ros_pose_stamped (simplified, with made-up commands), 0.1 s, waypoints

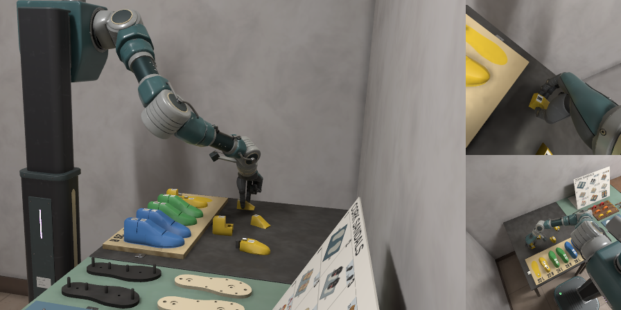R 223 -502 37, 0 1 -100, 100 3 0, 24, tips 15 26 124, 24 65 125, 7 66 125, -10 40 62, -21 40 56. Base. Camera -1208 -785 511, 95 22 -21, 23 -97 4
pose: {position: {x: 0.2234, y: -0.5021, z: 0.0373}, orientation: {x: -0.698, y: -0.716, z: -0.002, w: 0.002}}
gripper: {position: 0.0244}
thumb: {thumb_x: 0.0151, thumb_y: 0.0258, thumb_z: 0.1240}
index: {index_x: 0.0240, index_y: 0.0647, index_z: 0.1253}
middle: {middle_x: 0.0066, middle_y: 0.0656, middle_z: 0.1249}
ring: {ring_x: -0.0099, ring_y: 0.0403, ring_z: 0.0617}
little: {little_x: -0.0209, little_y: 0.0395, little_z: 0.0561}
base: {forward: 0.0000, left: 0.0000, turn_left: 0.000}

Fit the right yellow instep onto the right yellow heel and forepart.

pose: {position: {x: 0.2188, y: -0.4710, z: 0.0829}, orientation: {x: -0.698, y: -0.716, z: -0.005, w: 0.008}}
gripper: {position: 0.0104}
thumb: {thumb_x: 0.0171, thumb_y: 0.0452, thumb_z: 0.1181}
index: {index_x: 0.0224, index_y: 0.0532, index_z: 0.1216}
middle: {middle_x: 0.0061, middle_y: 0.0560, middle_z: 0.1211}
ring: {ring_x: -0.0099, ring_y: 0.0403, ring_z: 0.0587}
little: {little_x: -0.0209, little_y: 0.0395, little_z: 0.0541}
base: {forward: 0.0000, left: -0.0003, turn_left: 0.001}
